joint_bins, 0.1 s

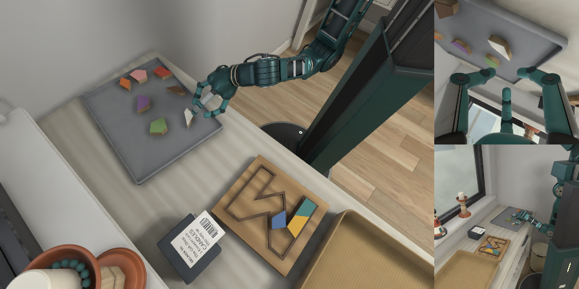R joints -46 -4 116 -51 -80 -70, 441 216 96, 59 35 -72, -57 82 -7, 44, tips 0 -31 153, 27 15 152, -24 14 152. Torso joints 700. Base. Camera 308 640 677, 8 -47 -88, -98 -18 0

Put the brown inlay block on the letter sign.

135 141 117 131 119 120 53 128 128 128 128 128 128 127 129 128 128 128 128 128
